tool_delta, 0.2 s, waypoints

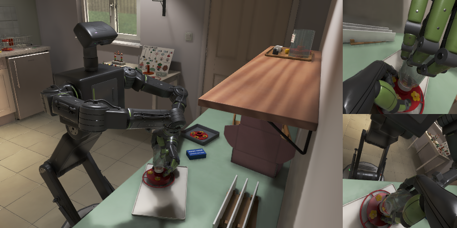R -29 597 979, 0 100 -1, -47 1 88, 47, tips 15 17 124, 21 79 125, 4 79 125, -13 71 122, -27 74 109. L -21 699 991, -59 59 -55, -67 1 74, 36, tips 16 -11 125, 15 -81 126, 6 -43 74, -10 -40 66, -22 -39 59. Base. Camera 741, 2 39 92, 100 -4 0

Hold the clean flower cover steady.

R500503503500500552485t504541486i500476495m502483495r500499500l500500500 L484503509499497498499t482499498i498500500m500500500r500500500l500500500 B500500500
